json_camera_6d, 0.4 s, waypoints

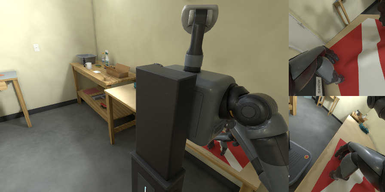R 417 315 876, -2 92 40, -62 -33 71, 50, tips 16 13 124, 27 80 125, 6 80 125, -16 80 121. L 590 265 1001, -2 91 41, -62 -33 71, 51, tips 17 -13 124, 27 -80 124, 6 -80 125, -16 -80 121. Base. Camera 1448, 2 -92 -40
{"right": {"position": [0.417, 0.315, 0.876], "rotation": [-0.784, 0.234, -0.575, -0.620, -0.328, 0.713], "gripper": 0.050, "thumb": [0.016, 0.013, 0.124], "index": [0.027, 0.080, 0.125], "middle": [0.006, 0.080, 0.125], "ring": [-0.016, 0.080, 0.121]}, "left": {"position": [0.590, 0.265, 1.001], "rotation": [-0.785, 0.236, -0.572, -0.619, -0.331, 0.712], "gripper": 0.051, "thumb": [0.017, -0.013, 0.124], "index": [0.027, -0.080, 0.124], "middle": [0.006, -0.080, 0.125], "ring": [-0.016, -0.080, 0.121]}, "base": [0.000, 0.000, 0.000]}

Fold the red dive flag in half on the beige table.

{"right": {"position": [0.410, 0.302, 0.878], "rotation": [-0.744, 0.255, -0.618, -0.668, -0.312, 0.676], "gripper": 0.050, "thumb": [0.016, 0.013, 0.123], "index": [0.027, 0.080, 0.125], "middle": [0.006, 0.080, 0.124], "ring": [-0.016, 0.080, 0.121]}, "left": {"position": [0.574, 0.249, 1.012], "rotation": [-0.745, 0.258, -0.615, -0.666, -0.316, 0.676], "gripper": 0.051, "thumb": [0.017, -0.013, 0.124], "index": [0.026, -0.080, 0.124], "middle": [0.006, -0.080, 0.125], "ring": [-0.016, -0.080, 0.121]}, "base": [0.000, 0.000, 0.000]}
